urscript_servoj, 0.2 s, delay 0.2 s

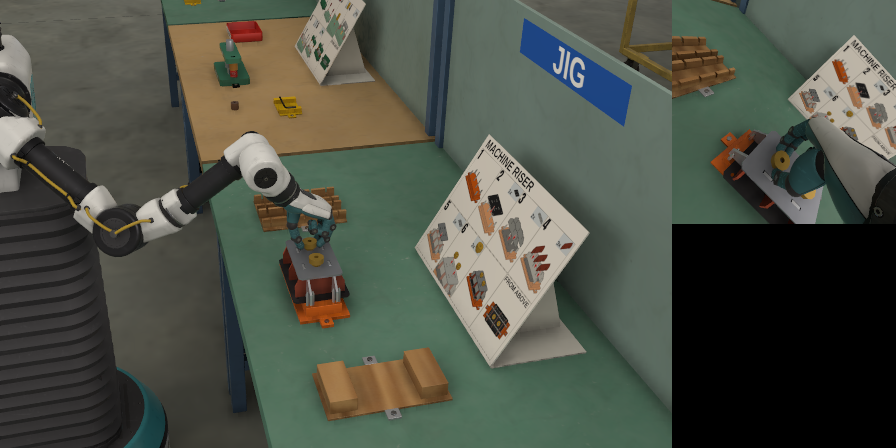R joints 46 30 83 37 -90 -13, 602 -409 100, -1 1 -100, 98 20 0, 24, tips 15 28 124, 24 67 125, 7 66 125, -10 41 61, -21 40 55. Torso joints 305. Base. Camera 266 -1795 960, 24 83 -50, 96 -27 1
servoj([0.7978, 0.5269, 1.4506, 0.6504, -1.5734, -0.2237])
rq_move(193)
set_thumb([0.015, 0.028, 0.124])
set_index([0.024, 0.067, 0.125])
set_middle([0.007, 0.066, 0.125])
set_ring([-0.010, 0.041, 0.061])
set_little([-0.021, 0.040, 0.055])
set_torso([0.305])
set_base([0.000, 0.000, 0.0000])

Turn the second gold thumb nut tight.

servoj([0.8020, 0.2895, 1.4439, -0.1007, -1.6401, 0.5069])
rq_move(235)
set_thumb([0.018, 0.040, 0.121])
set_index([0.023, 0.060, 0.123])
set_middle([0.006, 0.059, 0.122])
set_ring([-0.010, 0.042, 0.058])
set_little([-0.021, 0.041, 0.051])
set_base([0.000, 0.000, 0.0001])
